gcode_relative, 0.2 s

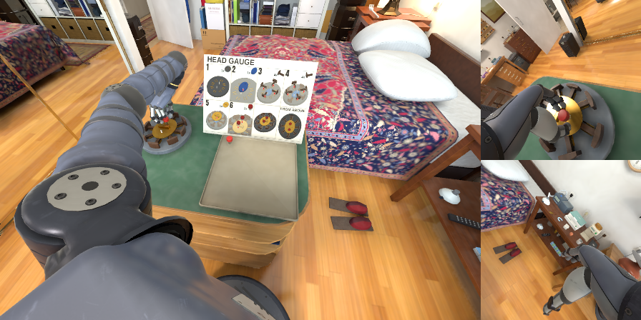R 540 -212 294, -1 0 -100, 80 -60 0, 96, tips 15 -12 123, 21 106 124, 4 106 125, -13 107 122, -28 104 102. L 394 694 69, 0 0 -100, 99 -12 0, 31, tips 16 -24 124, 24 -70 125, 7 -69 125, -10 -40 66, -21 -39 60. Base. Camera 110 49 553, 49 41 -77, 64 -77 0

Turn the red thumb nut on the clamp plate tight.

T2 G91 G1 X0.0 Y0.0 Z0.0 A-0.2 B0.1 C0.1 S31.1
